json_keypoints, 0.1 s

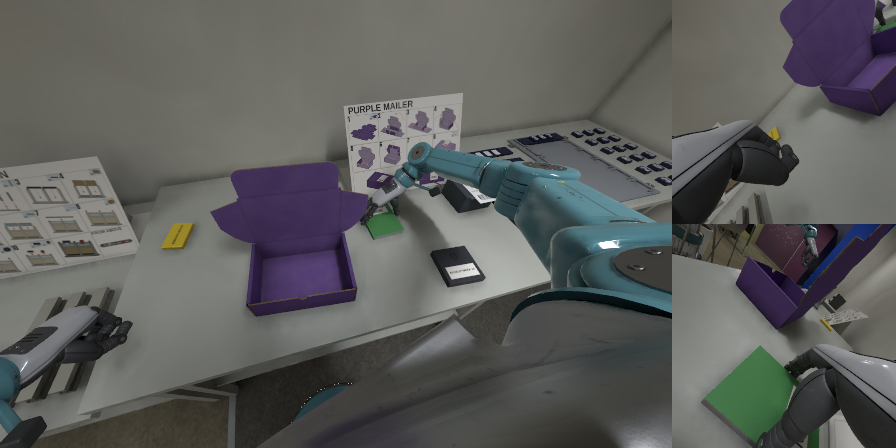R 500 -396 13, 1 4 -100, 20 98 4, 96, tips 15 -16 122, 21 105 124, 4 102 125. L 416 251 128, 12 -6 -99, -90 41 -14, 0, tips 34 -64 102, 21 -42 64, 5 -40 64. Base. Head -29 50. Camera 142 -37 560, 56 -31 -77, -48 -88 0
{"right": {"points": [499.5, -400.6, 133.0, 488.7, -452.9, 10.8, 511.8, -339.3, 15.3], "thumb": [15.0, -16.0, 121.6], "index": [20.8, 105.1, 124.3], "middle": [4.1, 102.3, 124.9]}, "left": {"points": [401.0, 258.7, 246.9, 406.9, 255.3, 126.7, 425.0, 247.0, 129.5], "thumb": [34.4, -64.2, 102.3], "index": [21.0, -42.2, 63.8], "middle": [5.4, -40.0, 63.8]}, "base": [0.0, 0.0, 0.000], "head": [-0.505, 0.872]}

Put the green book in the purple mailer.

{"right": {"points": [499.5, -400.7, 132.3, 489.5, -449.1, 10.2, 511.1, -343.2, 14.5], "thumb": [15.0, 5.0, 126.6], "index": [20.8, 92.1, 127.3], "middle": [4.1, 98.3, 125.9]}, "left": {"points": [400.9, 258.7, 247.1, 406.8, 255.2, 126.8, 424.8, 247.0, 129.6], "thumb": [34.4, -65.0, 101.7], "index": [21.0, -42.1, 63.9], "middle": [5.4, -40.1, 63.7]}, "base": [0.0, 0.1, 0.000]}
